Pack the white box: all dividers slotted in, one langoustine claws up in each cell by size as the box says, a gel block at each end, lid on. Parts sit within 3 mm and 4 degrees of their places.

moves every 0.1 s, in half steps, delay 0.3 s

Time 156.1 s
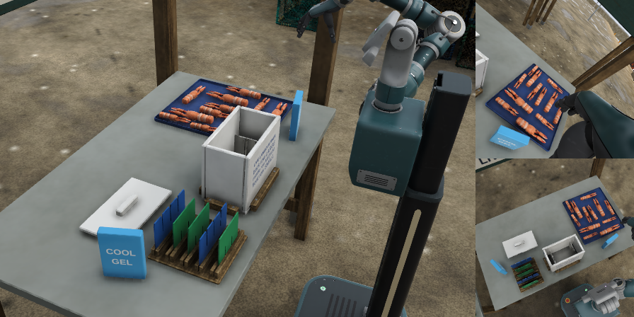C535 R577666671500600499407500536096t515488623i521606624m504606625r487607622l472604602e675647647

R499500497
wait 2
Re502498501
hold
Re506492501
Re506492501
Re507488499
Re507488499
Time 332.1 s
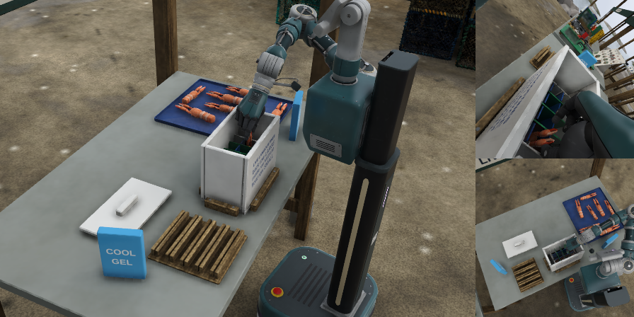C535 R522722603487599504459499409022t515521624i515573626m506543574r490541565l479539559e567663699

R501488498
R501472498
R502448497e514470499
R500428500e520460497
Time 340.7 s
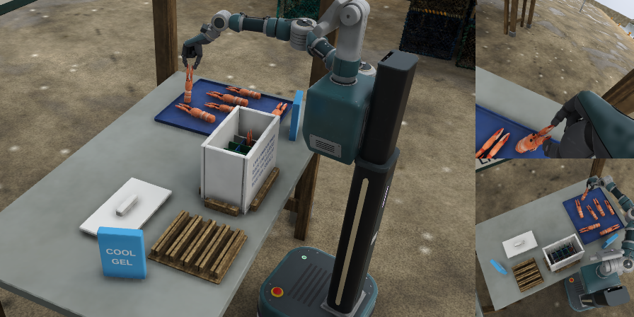C535 R465724729490597480411500545013t515528624i515567626m506544567r490541559l479540554e571675703

R488390427543484480500
R501382420536474486500
R513400416520464493500
R522416411505456498500
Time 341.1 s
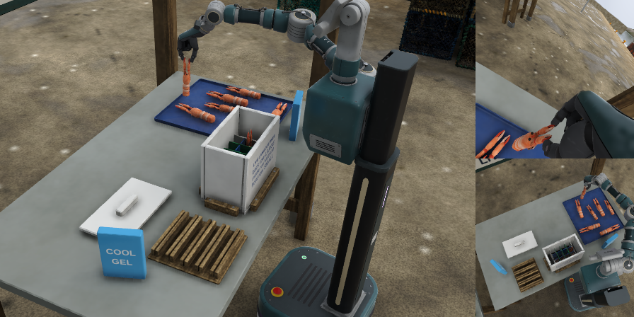C535 R462706718502600504408500540013t515528624i515567626m506544567r490541559l479540554e567661697

R526420404500452500500t499507499i501492498m500500499r499501499e524472502
R530420398500448500500e523472499
R534422391500448500500e519476499
R540430392500448500500e522482501
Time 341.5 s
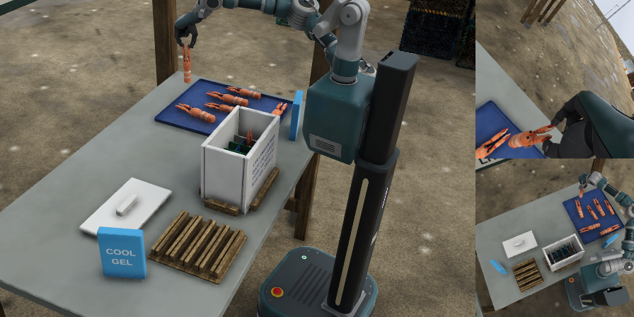C535 R464689703502599514401500517013t515528624i515567626m506544567r490541559l479540554e570652696

R547436391500450500500
R556448392498452499500
R562454388498452499500
R569466389498454499500e521494507
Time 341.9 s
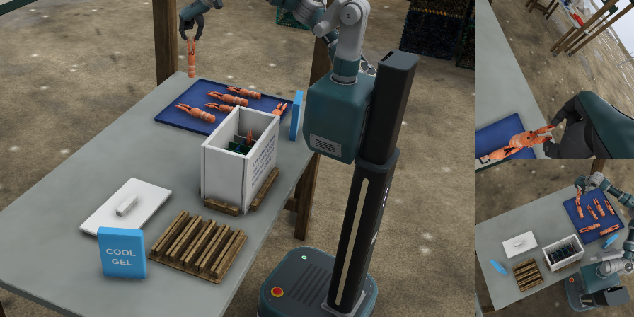C535 R471675682497599514402500482013t514527625i515566625m507544566r490542558l478540553e575647696

R575474391500456500500e524492506
R580484394500460500500e523496508
R583490393498460499500t501508498e517502507
R584496395498462499500e515502506
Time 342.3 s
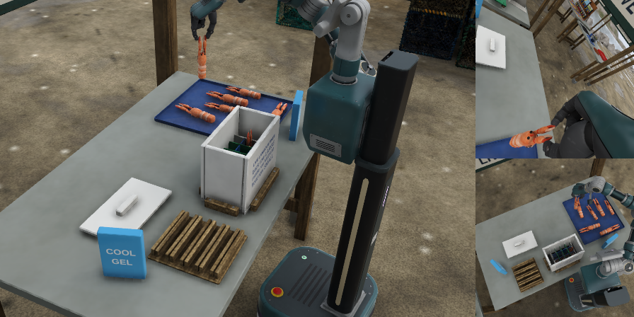C535 R483666660493599513413500451013t514527625i515566625m507544566r490542558l478540553e579645697

R586498395498462499500e511500504
R586500395498464499500e504496500
R582502395498464499500e497494496
R574504392499468497500e486490488
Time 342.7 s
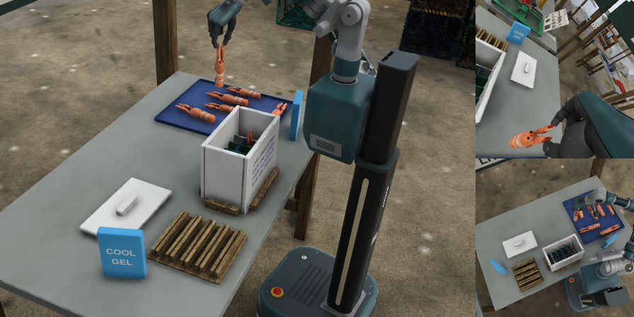C535 R500664640489599511429500429013t514527624i515566625m507544566r490542558l478540553e583644698

R561506390499470497500e474486481
R543508391498474499500e461482471
R524512396498480499500e453478465
R508512408498488499500
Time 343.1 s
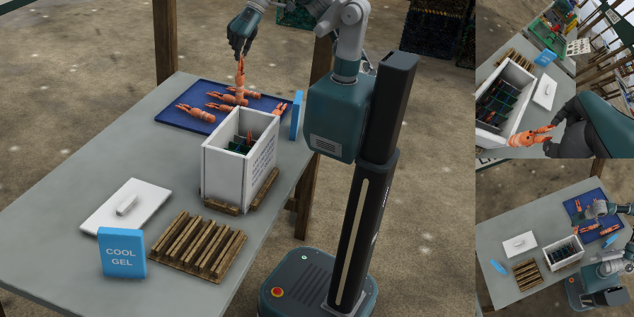C535 R515665619487599508448500415013t514527624i515566625m507544566r490542558l478540553e580642695

R496512425498494499500
R491510447
R491506467500498500500
R495502484
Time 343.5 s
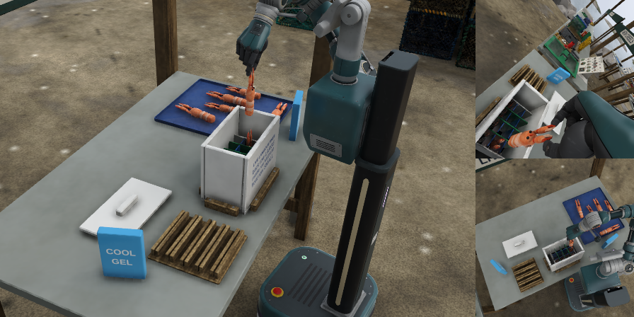C535 R520667599487599506459500409013t514528624i515566625m507544566r490542558l478540553e571637688

hold
hold
hold
hold
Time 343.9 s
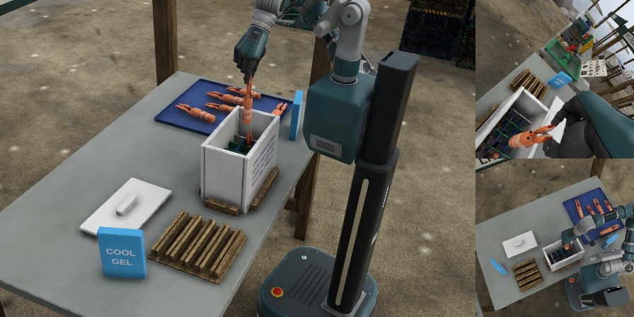C535 R518668593487599506460500408013t514528624i515566625m507544566r490542558l478540553e568636685

hold
R499502497t502507498
hold
hold
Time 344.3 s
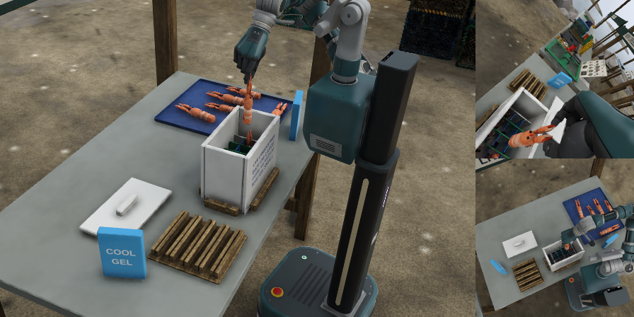C535 R518668593487599506460500408013t514528624i515566625m507544566r490542558l478540553e568636685

hold
hold
hold
hold
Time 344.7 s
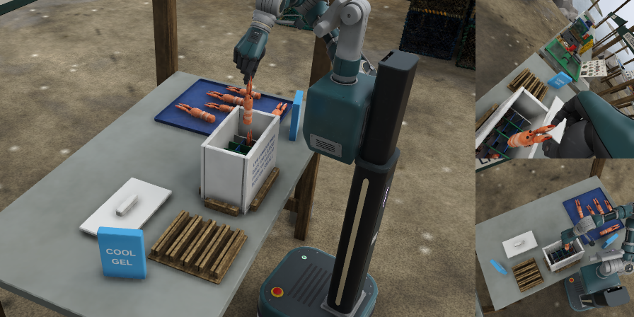C535 R518668594487599505460500408013t515527624i515566625m507544566r490542558l478540553e568636685

hold
R499502497
R497508496
R496514495
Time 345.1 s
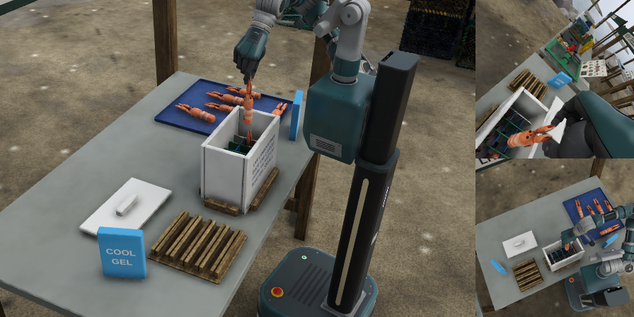C535 R518668594487599506460500408013t515527624i515566625m507544566r490542558l478540553e568636685

R496524495
R496532495503502499500t499507499
R496544495e497506501
R497552494
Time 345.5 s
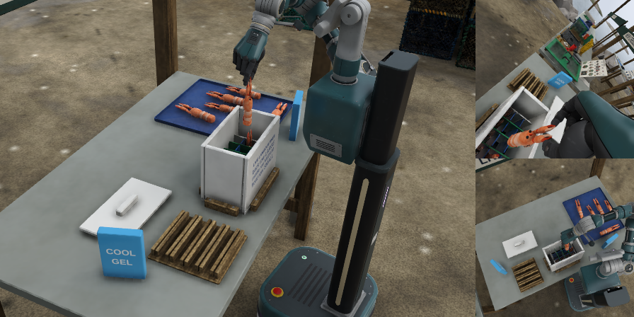C535 R517671593487599506460500408013t515527624i515566625m507544566r490542558l478540553e567637686

R497560496
R497568496
R497576496e489522508
R500580496e490520506
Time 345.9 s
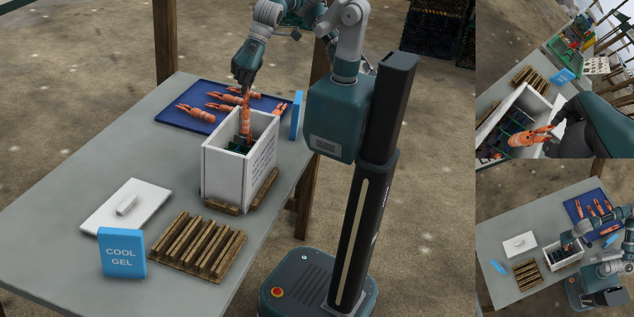C535 R516680593487599507460501409013t514527625i515566625m507544566r490542558l478540553e566640686

R502580497
R501578498
R499576497
R499572497
